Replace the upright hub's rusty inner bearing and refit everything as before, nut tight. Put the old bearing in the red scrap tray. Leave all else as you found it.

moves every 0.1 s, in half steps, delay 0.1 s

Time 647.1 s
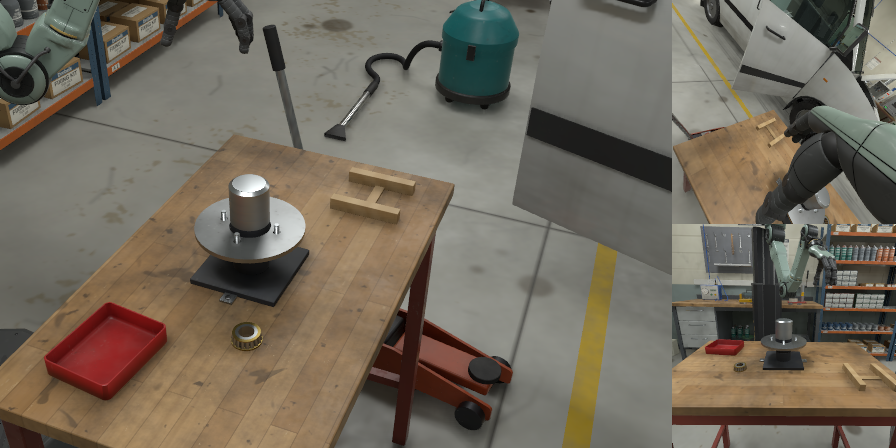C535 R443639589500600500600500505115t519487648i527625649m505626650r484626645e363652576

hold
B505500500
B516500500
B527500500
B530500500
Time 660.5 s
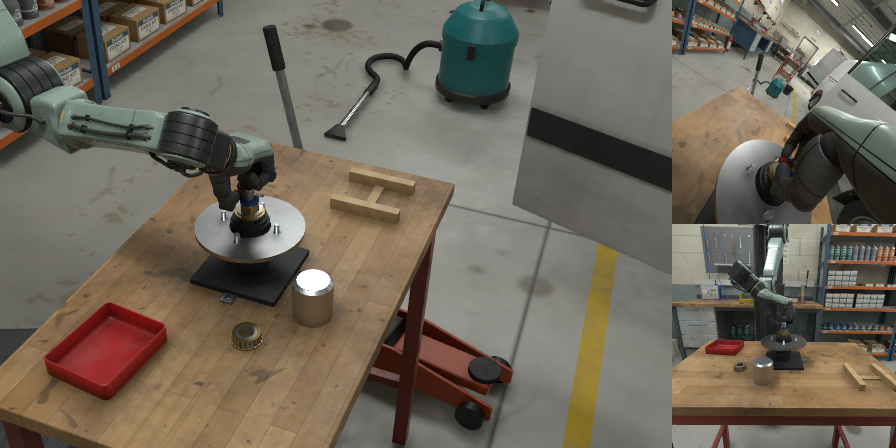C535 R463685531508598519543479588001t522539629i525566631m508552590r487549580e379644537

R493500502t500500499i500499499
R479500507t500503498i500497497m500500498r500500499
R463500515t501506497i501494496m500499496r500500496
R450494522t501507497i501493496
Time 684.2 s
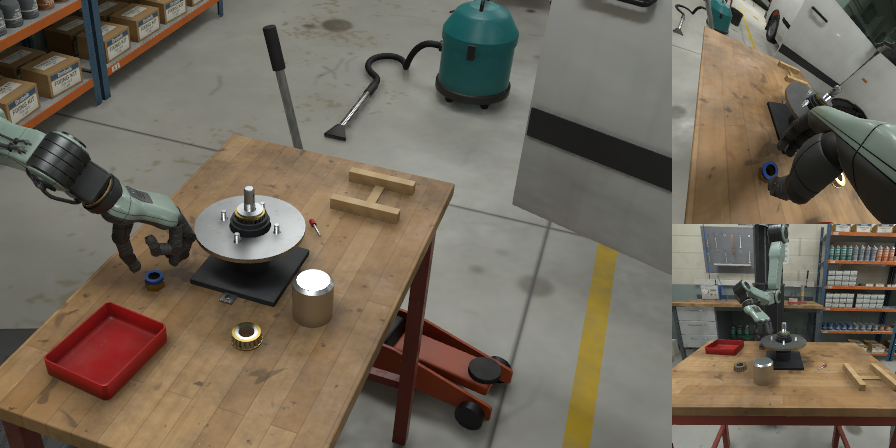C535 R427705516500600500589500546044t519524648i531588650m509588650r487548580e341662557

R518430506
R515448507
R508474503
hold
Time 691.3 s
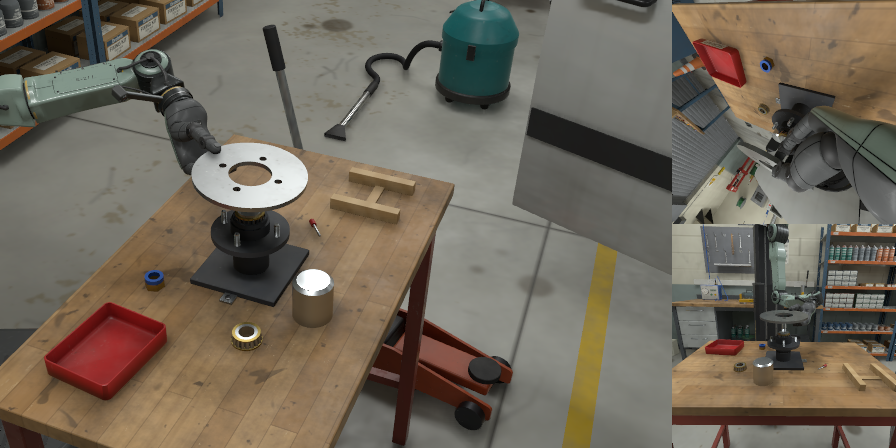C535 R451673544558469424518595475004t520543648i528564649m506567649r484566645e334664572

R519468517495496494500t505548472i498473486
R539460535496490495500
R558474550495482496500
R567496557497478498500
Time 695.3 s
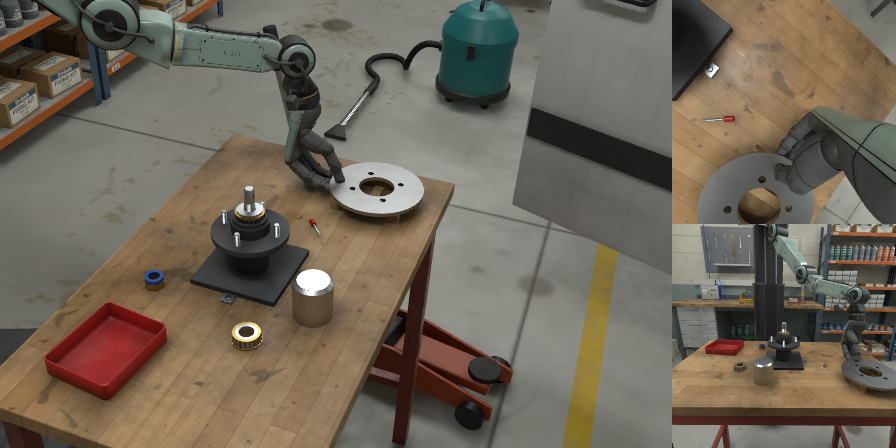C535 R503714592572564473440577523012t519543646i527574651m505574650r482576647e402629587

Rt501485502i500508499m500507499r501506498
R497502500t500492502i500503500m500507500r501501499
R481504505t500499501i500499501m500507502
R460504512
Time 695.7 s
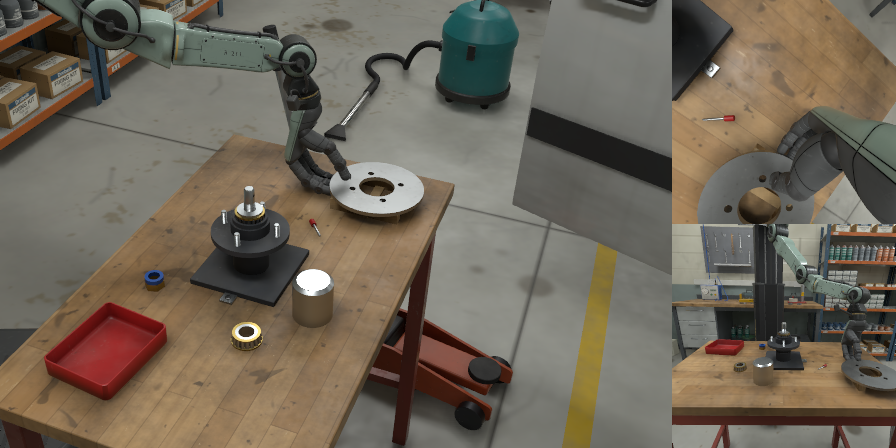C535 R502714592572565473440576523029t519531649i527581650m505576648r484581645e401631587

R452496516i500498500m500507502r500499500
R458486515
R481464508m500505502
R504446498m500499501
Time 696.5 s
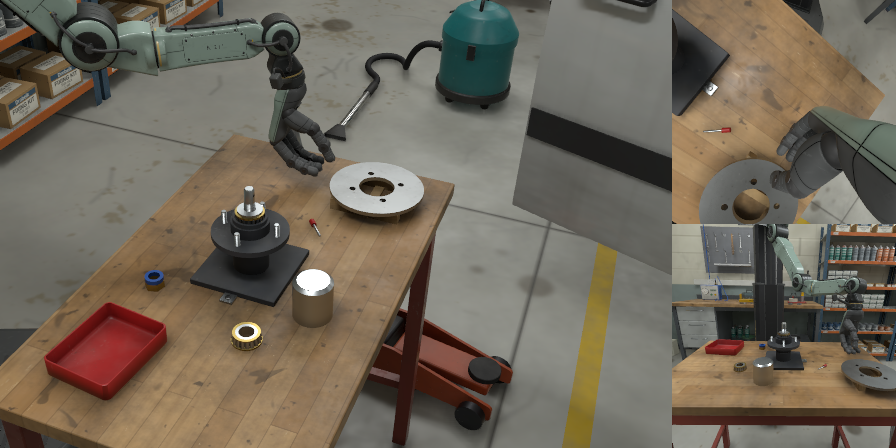C535 R496705594571565473439576523027t519533649i527579650m505579650r484580645e392639586

hold
Rt500497501i500506502m500502500r500499500
Rt500484503i501520504m500513502r500489494
Rt500467501i502531502m501529502r502470471
Rt500461498i503538497m502537500r502471452
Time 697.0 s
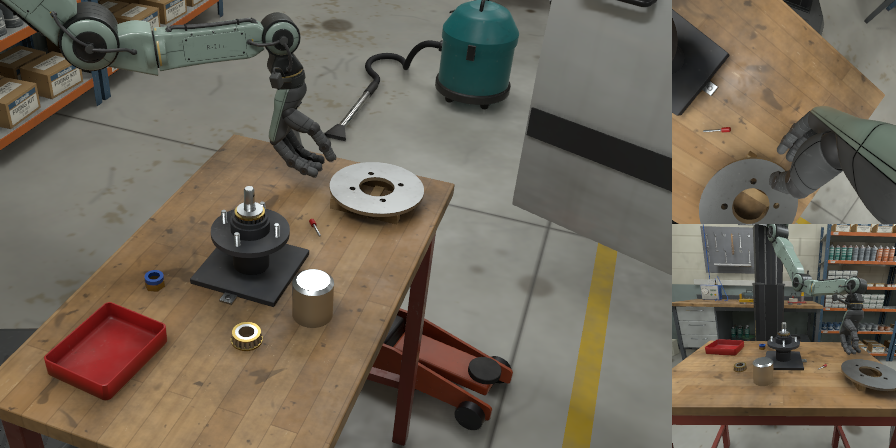C535 R496705595572565473440576523037t519528650i527586653m505583651r484577644e392639587

Rt500469496i503527495m503533497r502483444
Rm502520497r501497464
Rr501500486
Ri500502500r500500496
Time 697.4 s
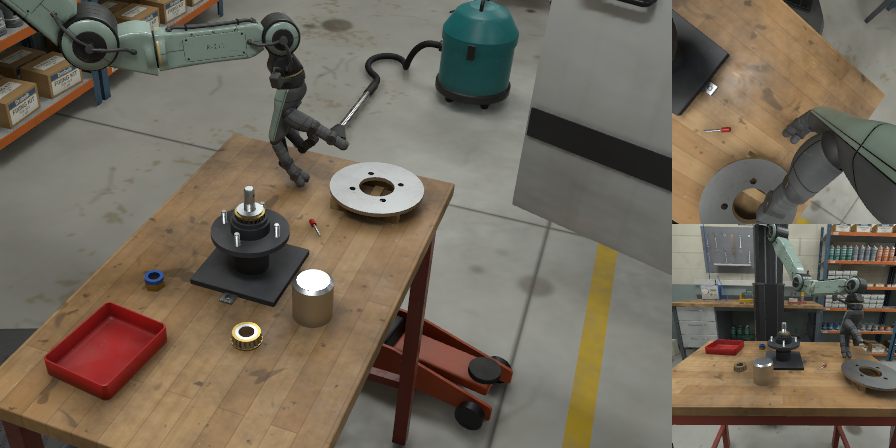C535 R496705595572564473440576523115t519488648i531624649m508623650r486548584e392639587

R497500498500502500500t500501500i500496501m500498500
R485496483507518498500t500504501i500491501m500494500
R471492465515536497500t500508501i500488501m500491500
R458488450522550497500t500510501i500489500m500489500
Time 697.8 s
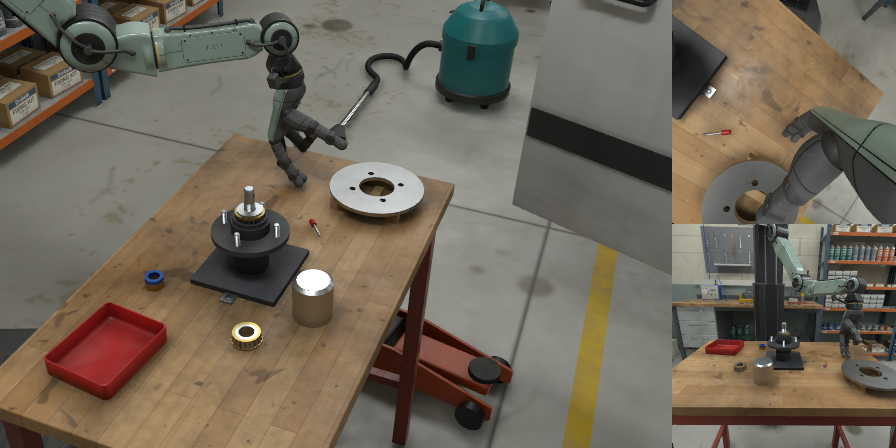C535 R493704592569565469443576531111t519489648i531618650m508622650r486548580e389642584

R454484439526560495500t500511500i500490500m500489500
R453482436528564494500t500511500i500496500m500494500
R456480436528564496500t500504500i500497500m500495500
R459478435528564496500t500504500m500496500
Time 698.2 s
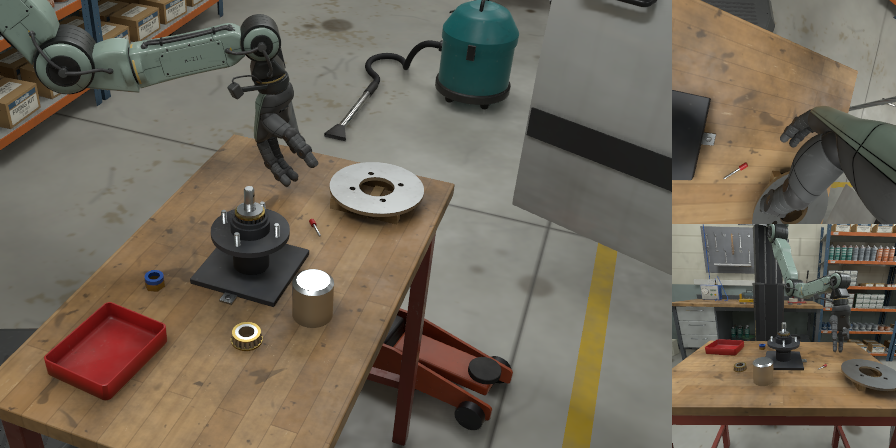C535 R484701580557570456464569563088t519502649i531608650m508611650r486548580e382648578

R462474435528564496500t500507500i500496500m500496500r500501499
R463468433530564498500t500501500i500499500m500499500
R467462434531562499500t500501500m500499500
R472458435531562499500t500498500
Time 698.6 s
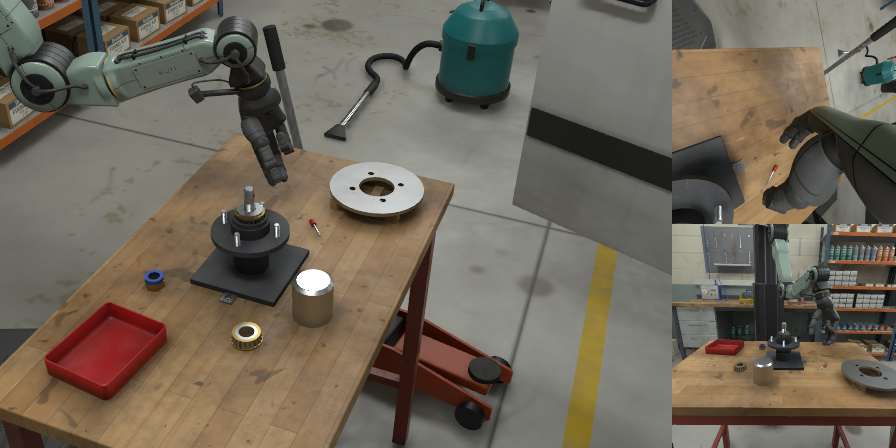C535 R473694564532581451508549587080t519507649i531605650m508607650r486549579e373653568

R476456436531562499500i500501500
R480450434533562500500
R484448432533562500500
R490450431534560499500
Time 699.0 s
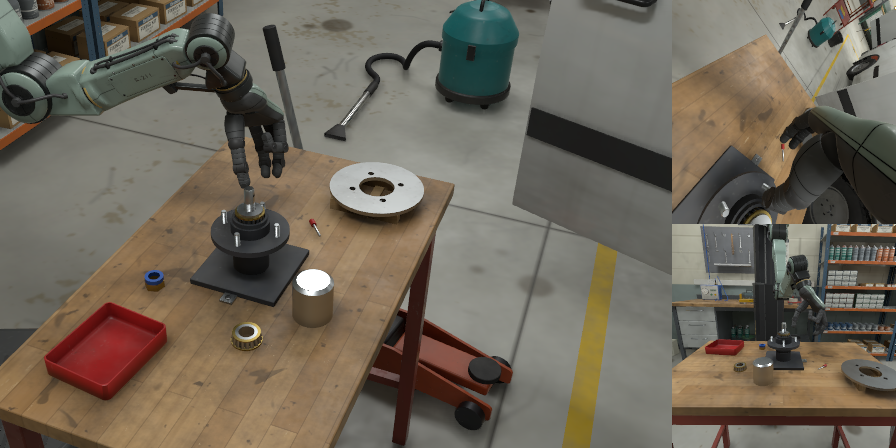C535 R467684550512592463550527583081t519506649i531606650m508606650r486549579e371653560

R495456431536560500500
R501468430537560501500
R505486431536556500500
R504520445528542499500
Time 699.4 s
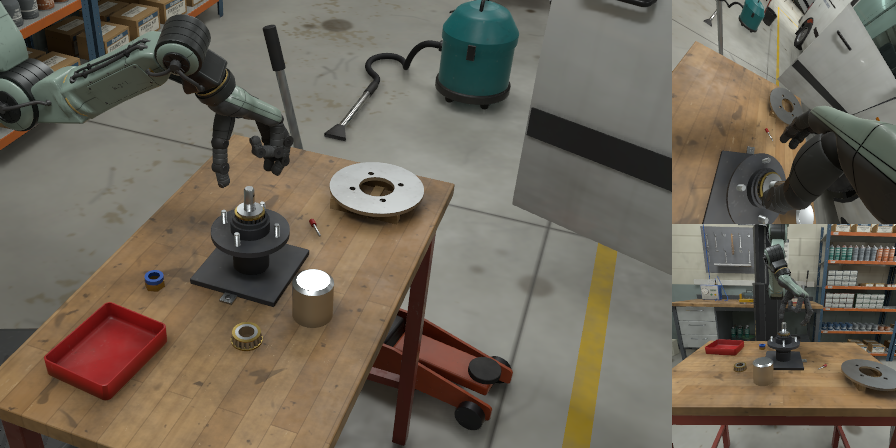C535 R466676536501599488582506556081t519506649i531606650m508606650r486549579e371652551

R504552465518526499500
R502572484508514499500
R501576496t500501500i500499500m500499500
R500564503t500505500i500496500m500495500
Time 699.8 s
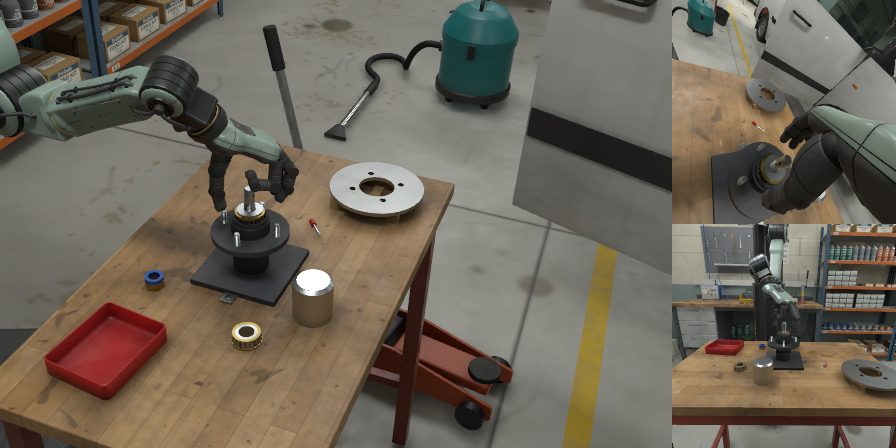C535 R466688529499600501591500541081t519506649i531606650m508606650r486549579e367654550

R500546503t500508500i500492500m500492500
R499524502t500510500i500490500m500489500
R499508502t500511500i500489500m500489500
Rt500510500i500489500m500489500
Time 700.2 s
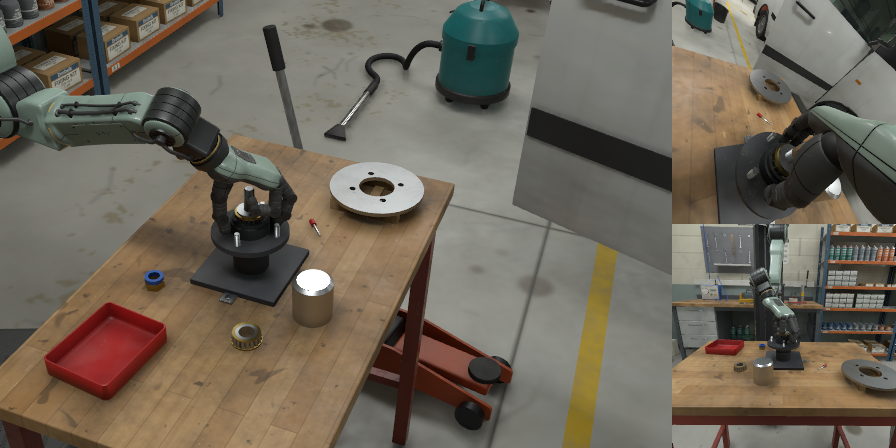C535 R467696529500600500591500541064t520514649i531597650m508597650r486549579e366654551

Rt500505500i500497500m500498500
Rt502526496i499489498m500489497r500500498
Rt504546488i498479496m500480494r500500496
Rt505553483i497474495m499475492
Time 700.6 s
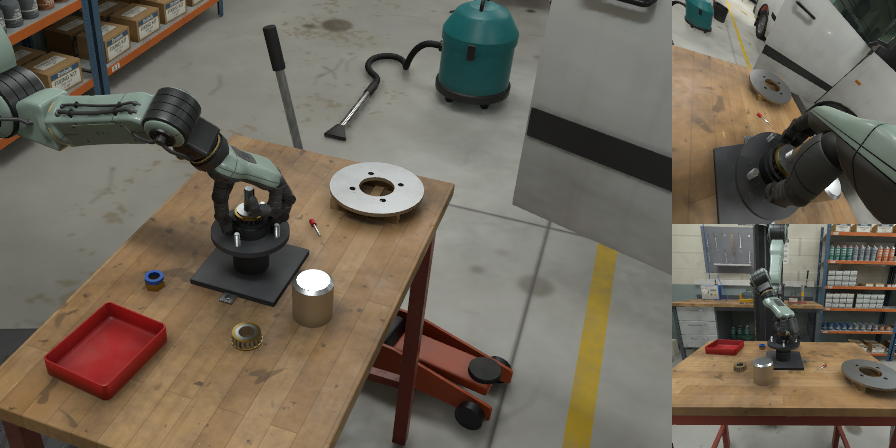C535 R467696529500600500591500541060t519516649i531595650m508595650r486549578e366654551

Rt505555481i497471493m499472491r500500497
R500498500r500500497
R500488500r500500497
R502474501t506553481r500501497
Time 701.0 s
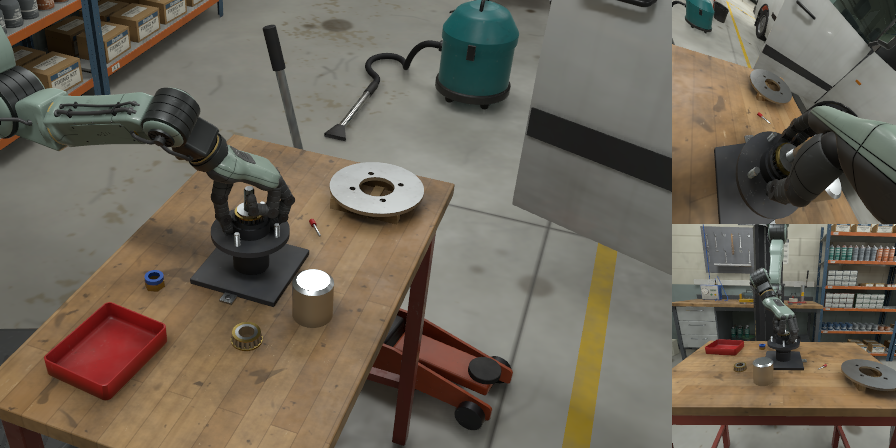C535 R466696529500600500591500541058t519518649i532595650m507595650r486549574e366655551

R503452500i496470493r500501497
R501428498
R500402500i496471493r500501497
R497402500
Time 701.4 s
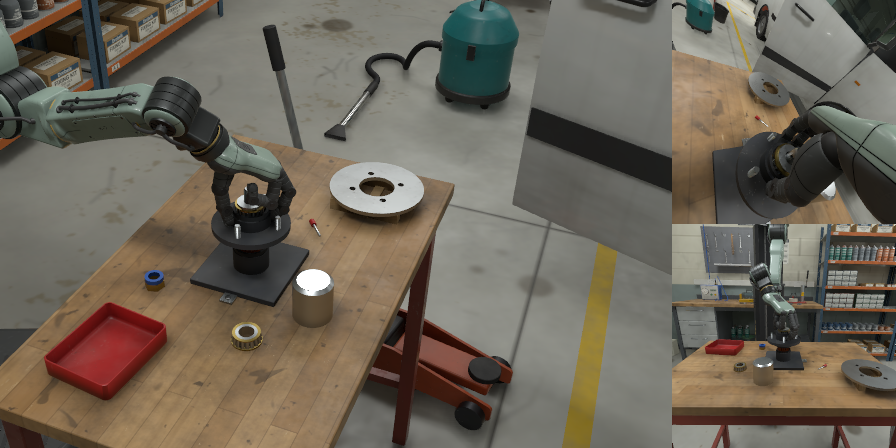C535 R467688529500600500591500541057t520518649i532594650m506594650r486550570e368653550

R500410500
R500418500r500501498
R500418500
R499422502
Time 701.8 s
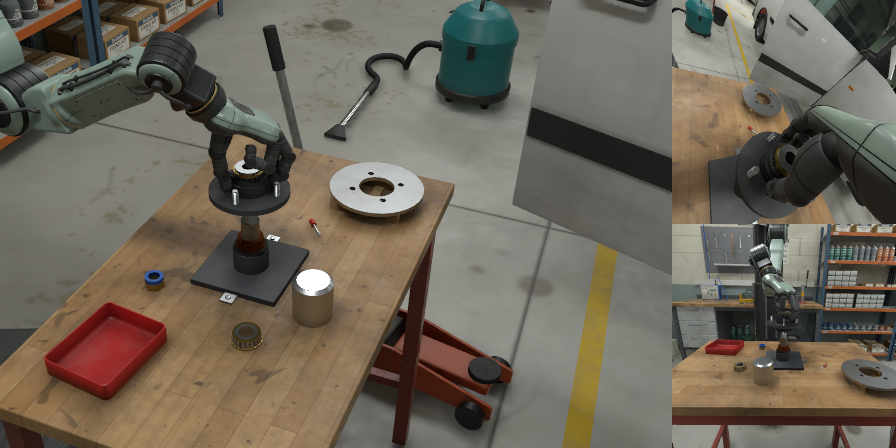C535 R467671529500600500591500541057t520518649i532594650m506594650r486551568e373650547

R496446502
R497472500
hold
hold
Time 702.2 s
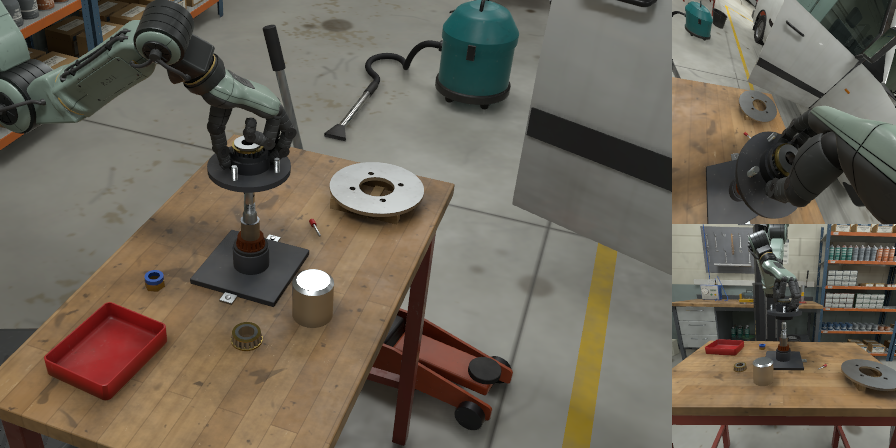C535 R467664529500600500591500541057t520518649i532595650m506594650r486552567e375649546

hold
hold
R495472526
R495462552
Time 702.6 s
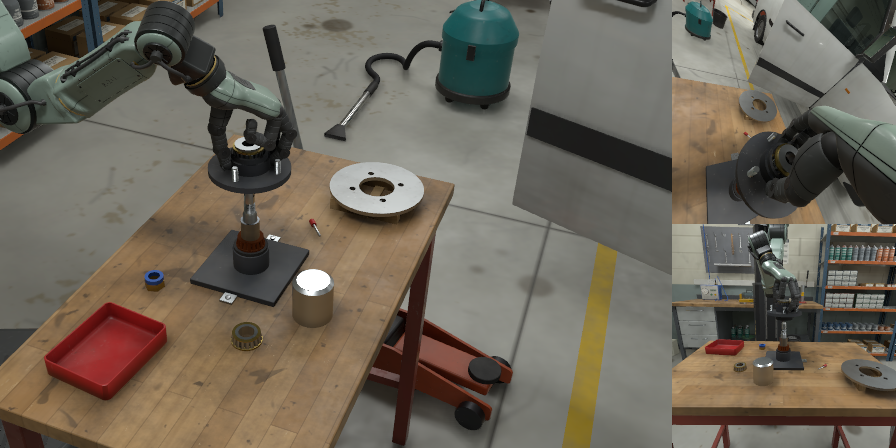C535 R467664530500600500591500541057t520518649i532594650m506594650r486552567e375649547

R493484578
R490518591
R491540594
R493544588
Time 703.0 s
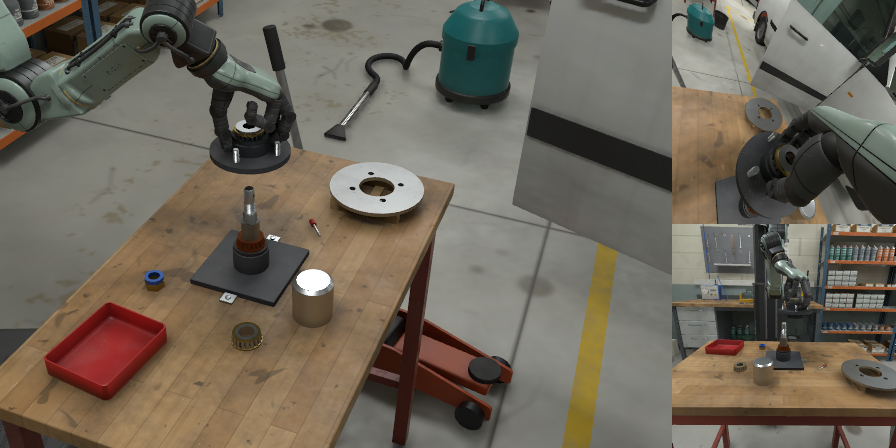C535 R466666547500600500591501541057t520518649i532594650m506594650r486552567e370654556

R492552582
R490556578
R491562574
R492566569
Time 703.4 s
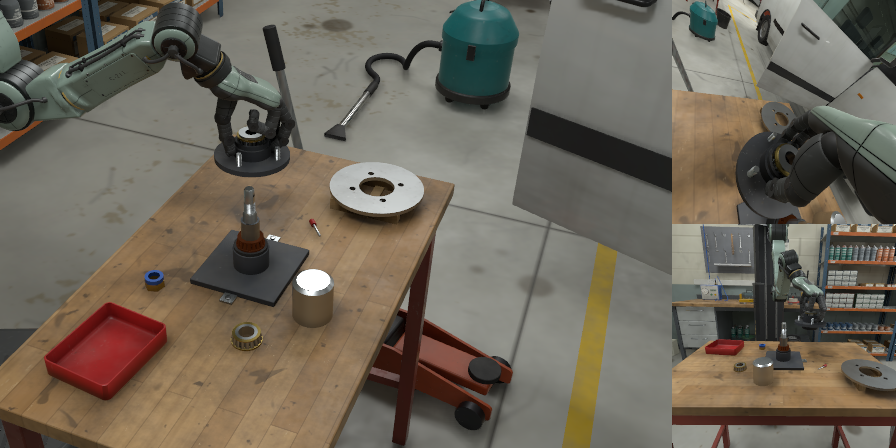C535 R465680565499600500591501541057t520518649i532595650m506594650r486552567e361658564

R493572561
R495576546
R495572529
R496560515
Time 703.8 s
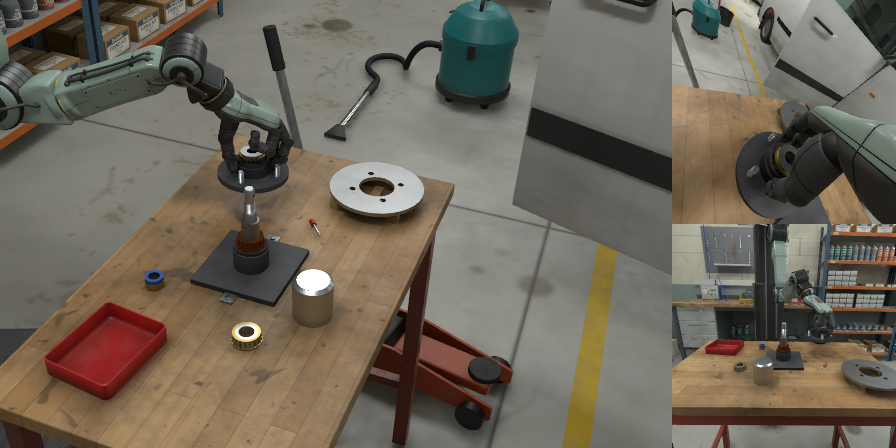C535 R464699577499600500591501541057t520518649i532595650m506594650r486552567e354660568

R498540503
R498534499t503541489i497478496m501478494
R498516499t501515498i499492499m501492498
R498500499501500498500t500501500i500501500m500501500
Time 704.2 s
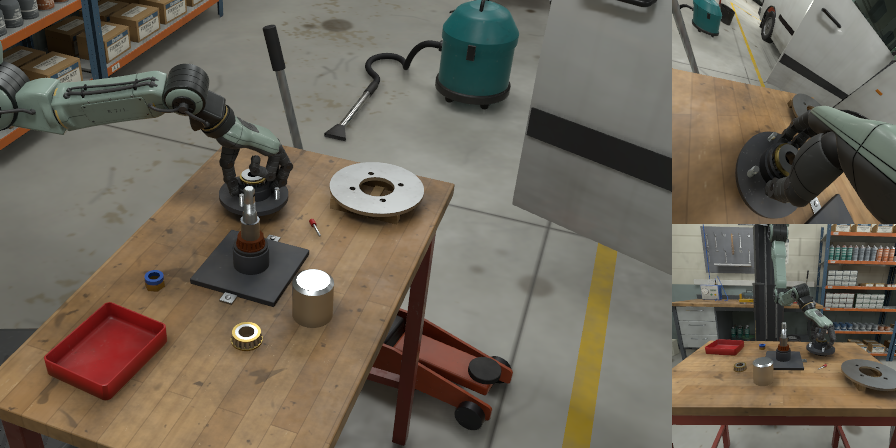C535 R464710578500600500591500541058t520517649i532594650m506594650r486552567e353661568

Rt500500499i500501500
Rt500501500i500501500m500501500
Rt500501500i500501500m500501500
Rt500499500i500503500m500503500
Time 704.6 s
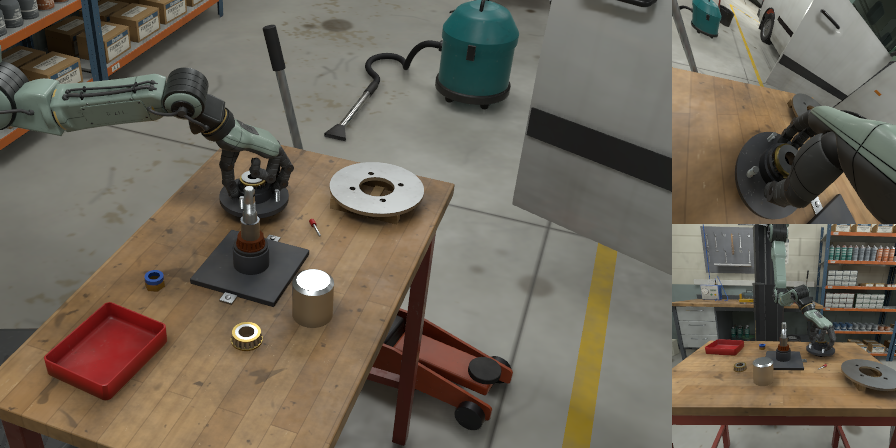C535 R464710578500600500591499541063t521515649i533597650m506597650r486552567e353661568

Rt500495500i499507500m501507500r500499504
Rt499491500i498510500m502510500r500499506
R497502500t499491500i499510500m502510500r500499507
Ri499507500m501508500r500499507
Ri500503500m500503500r500499506
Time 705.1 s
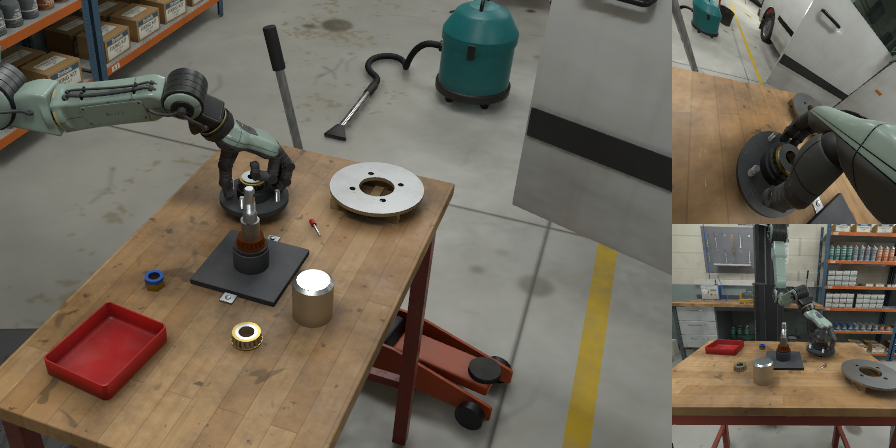C535 R463711578500600500591500541082t520507649i531608650m508607650r486550574e352661568

Ri499500500r500498505
Ri500498500
Rt500501500i500497500
R500490500t500501500m501500499
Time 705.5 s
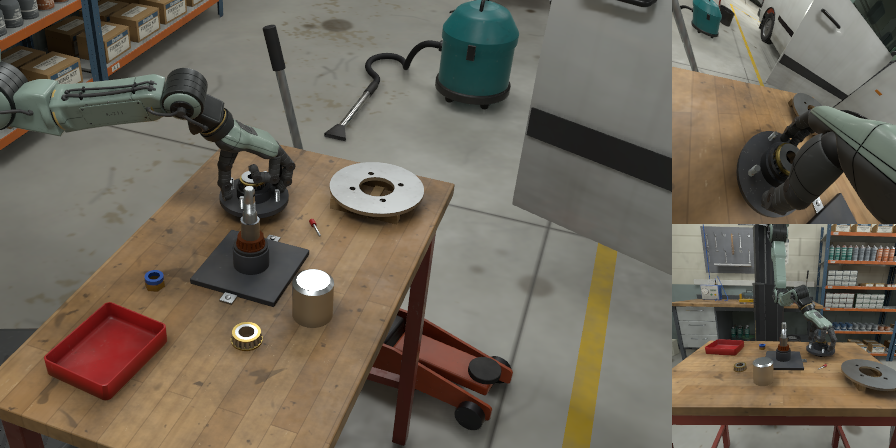C535 R463711578500600500591500541085t519505649i531608650m508609650r486548579e352661568

R500474500
R500450497t500503500i500498500m500497500
R501426493t500506500i500495500m500494500
R502416478t500509500i500492500m500491500
